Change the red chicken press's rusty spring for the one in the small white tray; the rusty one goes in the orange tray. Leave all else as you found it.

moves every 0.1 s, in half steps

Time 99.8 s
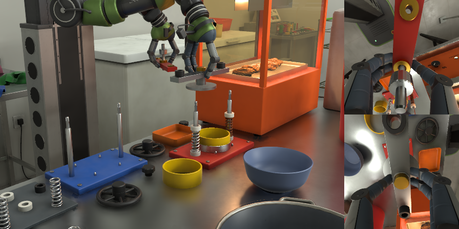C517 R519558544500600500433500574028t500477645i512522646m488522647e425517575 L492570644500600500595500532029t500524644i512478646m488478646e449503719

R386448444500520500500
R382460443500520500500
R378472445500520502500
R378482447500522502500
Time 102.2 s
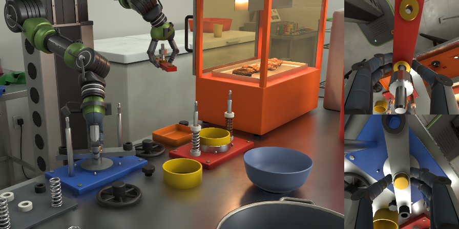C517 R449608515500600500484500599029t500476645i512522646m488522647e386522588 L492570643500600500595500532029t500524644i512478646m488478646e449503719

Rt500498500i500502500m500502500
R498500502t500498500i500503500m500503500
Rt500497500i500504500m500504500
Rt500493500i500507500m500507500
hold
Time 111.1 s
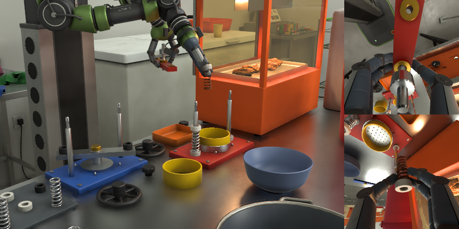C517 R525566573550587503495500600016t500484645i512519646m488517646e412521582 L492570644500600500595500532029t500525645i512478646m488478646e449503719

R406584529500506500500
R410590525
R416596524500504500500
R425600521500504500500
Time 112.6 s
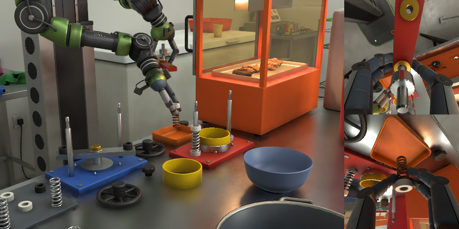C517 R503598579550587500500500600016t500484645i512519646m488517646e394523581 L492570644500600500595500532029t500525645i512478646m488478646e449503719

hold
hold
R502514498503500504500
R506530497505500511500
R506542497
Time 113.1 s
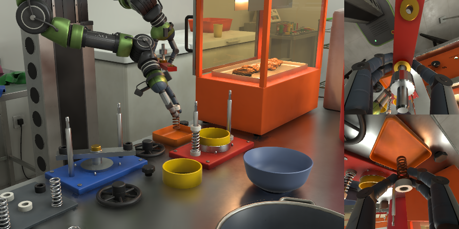C517 R503599579549587501500499600016t500484645i512519646m488517646e396523582 L492570644500600500595500532029t500525645i512478646m488478646e449503719

R504544499
R498536498
R498526500t500509497i500491497m500493497
Rt500503499i500497499m500497499
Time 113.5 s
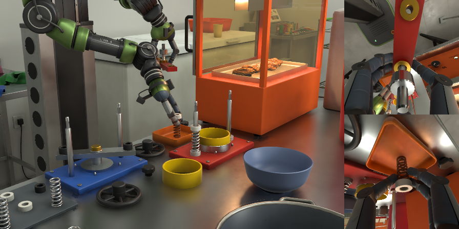C517 R504607579546589502500498600017t500484645i512519646m488517646e400523582 L492570644500600500595500532029t500525645i512478646m488478646e449503719

Rt500499500i500501500m500501500
Rt500498500i500502500m500502500
Rt500497500i500503500m500503500
Rt500496500i500504500m500504500
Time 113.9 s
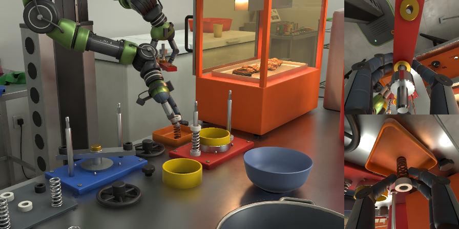C517 R504608579546589502500498600022t500482646i512521647m488519646e401523582 L492570644500600500595500532029t500525645i512478646m488478646e449503719

Rt500488500i500511500m500511500
Rt500489500i500508500
Ri500505500
Ri500501500
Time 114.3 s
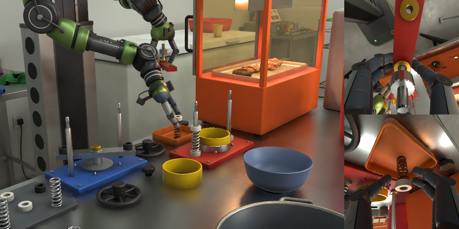C517 R504608579546589502500498600041t500471646i512530647m488528646e401523582 L492570644500600500595500532029t500525645i512478646m488478646e449503719

hold
hold
R486474498
R472448497
R457422489500500504500
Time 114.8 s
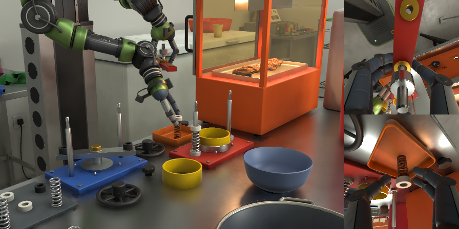C517 R502604579546589502500498600044t500469646i512530647m488530646e397523582 L492570644500600500595500532029t500525645i512478646m488478646e449503719

R451414474501500506500
R447412437501498512500
R446418399500496516500
R450428367498496518500
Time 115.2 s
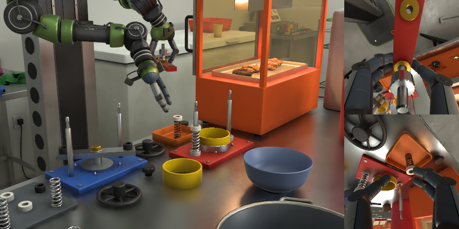C517 R495591573542591502500498600044t500469646i512530647m488530646e386523581 L492570644500600500595500532029t500525645i512478646m488478646e448503719

R452438351498496516500
R454448345498496516500
R457452342498496516500
R459456340498498516500
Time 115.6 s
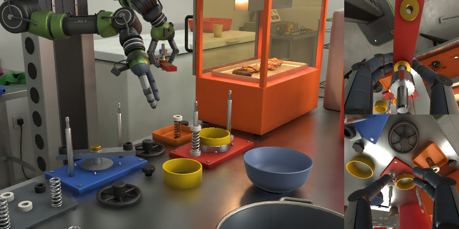C517 R485580544531595503497497600044t500469646i512530647m488530646e385522584 L492570644500600500595500532029t500525645i512478646m488478646e449503719

R461458338496498514500
R462462336496498514500
R462462334496498514500
R462462334498498514500
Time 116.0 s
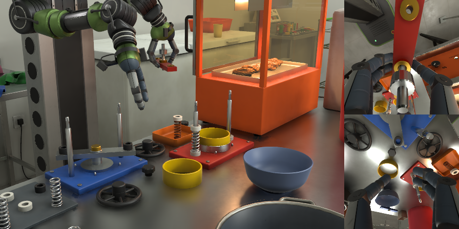C517 R480573519524597503495498600044t500469646i512530647m488530646e394523581 L492570644500600500595500532029t500525645i512478646m488478646e449503719

R462464336498498514500
R464464336496496514500
R464464336496496514500
R462464336496498514500
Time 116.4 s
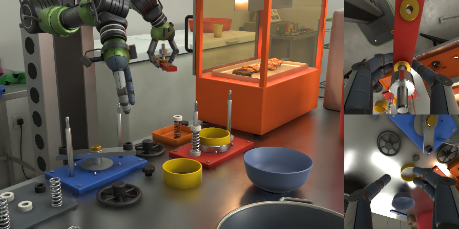C517 R473567491516599503493498600044t500469646i512530647m488530646e406521567 L492570643500600500595500532029t500525645i512478646m488478646e449503719

R461464338497498512500
R461464340497498512500
R461462340497498512500
R461460340497498510500
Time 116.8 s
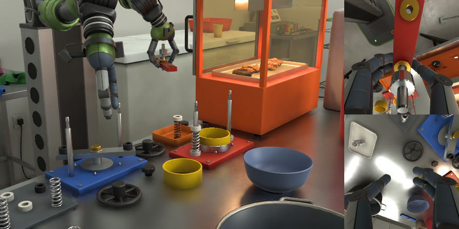C517 R466561459508600502492499600044t500469646i512530647m488530646e414514548 L492570643500600500595500532029t500525645i512478646m488478646e449503719

R459460340497498510500
R459458342497498510500
R460458348497498508500 Li500530485
R465462371497498506500
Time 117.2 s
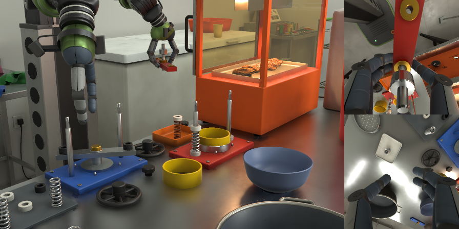C517 R459554431502600501491499600044t500469646i512530647m488530646e420500526 L492570643500600500595500532029t500525645i512478646m488478646e449503719

R474470402498498504500
R484482446
R493490477498500502500
hold
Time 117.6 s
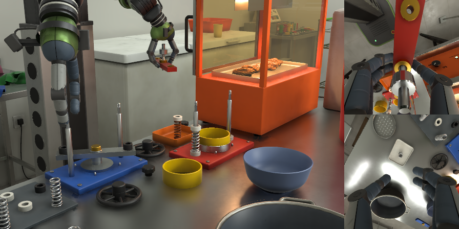C517 R456551417500600501490499599044t500469646i512530647m488530646e421490515 L492570643500600500595500532029t500525645i512479645m488479646e449503719

hold
hold
hold
hold
R500498504
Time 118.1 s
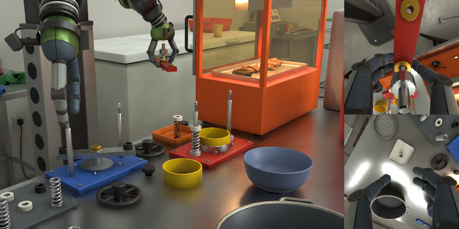C517 R456551417500600500490500599044t500469646i512530647m488530646e421489515 L492570643500600500595500532029t500525645i512479645m488479646e449503719

hold
hold
hold
hold
R500504504e500504498 L500502502e500508498
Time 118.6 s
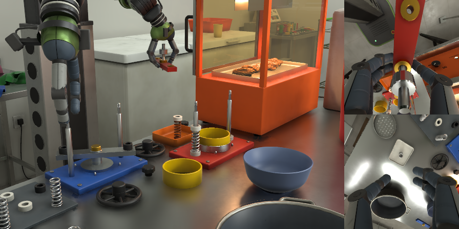C517 R456551418500600500490500599044t500469646i512530647m488530646e421490515 L492570643500600500595500532029t500525645i512479645m488479646e449503719

R500514502e500516498 L500512502e500520498
R498528502e500530498 L498528502e500534498
R498542502e500542498 L498540502e500546498
R498554502e500548498 L498552502e500552498
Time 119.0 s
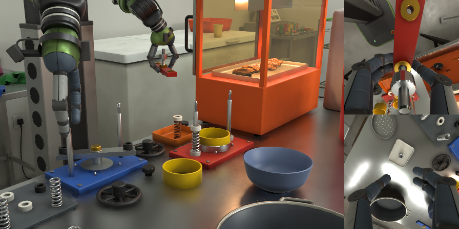C517 R456556418500600500490500599044t500469646i512530647m488530646e421494515 L492576643500600500595500532029t500525645i512479645m488479646e449507719

R500562504e502550498 L500560502e500556496
R500558502e502550498 L500558502e500556496
R500556502e502550498 L500554502e500556496
R498552502e500550498 L498550502e500554498
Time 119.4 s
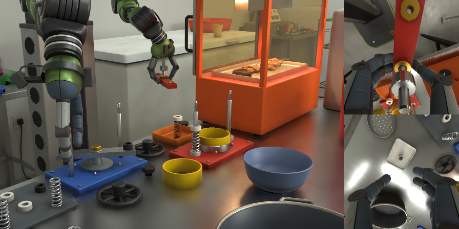C517 R456567418499600500490500599044t500469646i512530647m488530646e421503515 L492587643500600500595500532029t500525645i512479645m488479646e449517719

R498548504e500550498 L498546502e500554498
R498548502e500550498 L498546502e500552498
R500548502e500550498 L500546502e500554498
R500550502e500550498 L500548502e498554498
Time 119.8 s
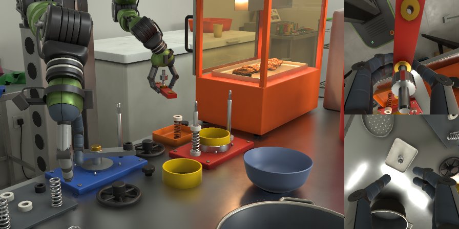C517 R456575418500600500490500599044t500469646i512530647m488530646e421512515 L492595643500600500595500532029t500525645i512479645m488479646e449526719

R500550502e500550498 L500548502e498554498
R498550502e500550498 L498550502e500554498
R498552502e500550498 L498550502e500554498
R498550502e500550498 L498548502e500554498
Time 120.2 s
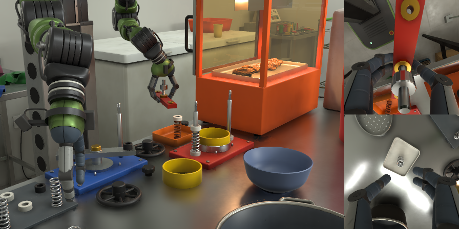C517 R456585418500600500490500599044t500469646i512530647m488530646e421521515 L492605643500600500595500532029t500525645i512479645m488479646e449535719

R500548504e500552500 L500546502e500554498
R500546504e500552500 L500544502e500554498
R500542504e500552500 L500540502e498552498
R498532502e500546498 L500530502e500548500
